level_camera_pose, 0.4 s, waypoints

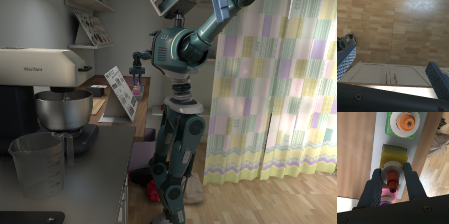R -227 355 1872, 0 100 0, 89 0 45, 32. L 149 -62 728, 32 95 -3, -8 0 -100, 110. Base. Camera 1321, 1 30 96, 100 -5 0
R443589718500600500589500545032 L537485432532595497492500400110 B500500500

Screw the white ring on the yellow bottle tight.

R443589718499600499592501461022
